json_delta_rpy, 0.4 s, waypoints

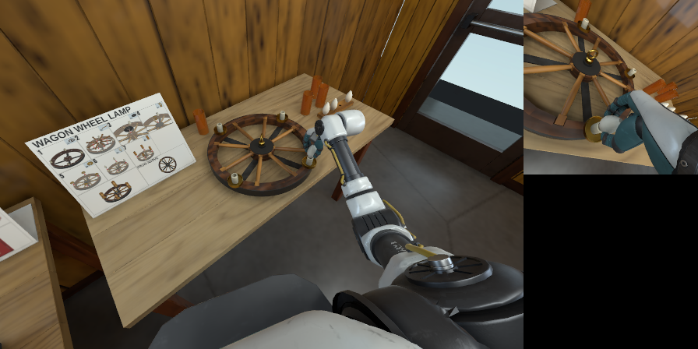R 548 -409 912, -3 -1 -100, 99 11 -3, 26, tips 14 25 124, 25 66 126, 6 67 126, -10 41 63, -21 39 57. Base. Camera 67 -31 1503, 58 -21 -78, -34 -94 0

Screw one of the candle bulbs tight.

{"arm": {"position": {"x": -0.8, "y": -0.4, "z": -1.0}, "rotation": {"roll": -1.4, "pitch": -1.2, "yaw": -52.4}, "grip": 0.12, "thumb": {"thumb_x": 1.4, "thumb_y": 13.5, "thumb_z": -2.7}, "index": {"index_x": -1.5, "index_y": -8.9, "index_z": -2.1}, "middle": {"middle_x": -0.2, "middle_y": -7.8, "middle_z": -2.5}, "ring": {"ring_x": -1.0, "ring_y": 0.0, "ring_z": -4.7}, "little": {"little_x": 0.8, "little_y": 1.1, "little_z": -3.3}}, "base": {"forward": 0.0, "left": -0.2, "turn_left": 0.0}}
